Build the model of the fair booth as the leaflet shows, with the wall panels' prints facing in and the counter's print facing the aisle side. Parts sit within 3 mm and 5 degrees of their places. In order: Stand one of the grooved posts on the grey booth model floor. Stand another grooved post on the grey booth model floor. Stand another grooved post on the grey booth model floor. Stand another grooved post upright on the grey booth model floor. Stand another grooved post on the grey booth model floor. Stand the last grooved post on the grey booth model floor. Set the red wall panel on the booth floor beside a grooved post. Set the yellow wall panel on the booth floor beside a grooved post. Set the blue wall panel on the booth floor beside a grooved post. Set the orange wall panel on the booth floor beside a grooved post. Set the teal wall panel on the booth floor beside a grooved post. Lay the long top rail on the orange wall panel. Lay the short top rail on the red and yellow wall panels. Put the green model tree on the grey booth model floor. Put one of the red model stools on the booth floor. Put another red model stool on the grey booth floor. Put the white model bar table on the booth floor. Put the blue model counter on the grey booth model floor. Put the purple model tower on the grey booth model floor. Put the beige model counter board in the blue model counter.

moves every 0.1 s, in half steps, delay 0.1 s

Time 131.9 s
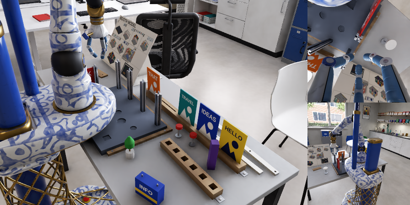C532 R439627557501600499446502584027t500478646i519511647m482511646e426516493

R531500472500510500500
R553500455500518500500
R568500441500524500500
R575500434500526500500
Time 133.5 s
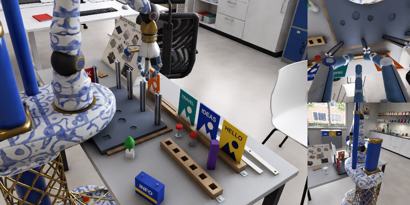C532 R498628504499600500513500599027t500478646i519511647m482511646e439515483

R584502428499528497500e550518542
R581504430499526497500
R582506428498528499500
R583508430498528499500
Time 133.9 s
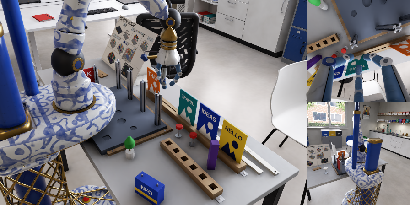C532 R515629489498600500533501594027t500478646i519511647m482511646e450519491

R580510431499526497500
R580510431499526497500
R581510430499528497500
R581510430499528497500e576550495
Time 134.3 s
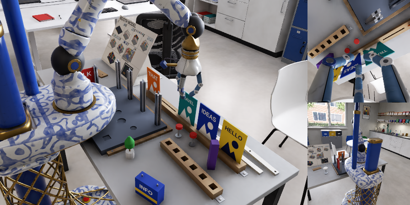C532 R533631473498600500552501585027t500478646i519511647m482511646e467527494

R581508430499526497500
R582510432501526498500
R580510431501528498500
R580510431499526497500
